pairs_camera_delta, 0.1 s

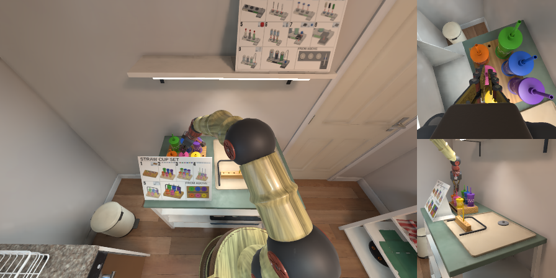R -168 67 907, -44 49 76, 32 -70 64, 6. Base. Camera 916, 0 -67 -75

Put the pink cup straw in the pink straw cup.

position x=+0 y=+12 z=+13 rotation rx=+0.2 ry=+0.1 rz=+0.0 grip=-6 | base forward=+0 left=+0 turn_left=+0.0
